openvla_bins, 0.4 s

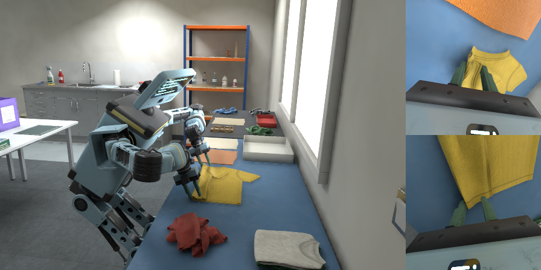R -38 273 1375, 36 91 19, 92 -31 -25, 35. L 16 170 1746, 36 91 20, 92 -31 -23, 35. Base. Camera 662, 2 -96 -27

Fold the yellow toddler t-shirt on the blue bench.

124 116 125 128 126 136 82 124 115 125 128 126 135 81 128 128 128
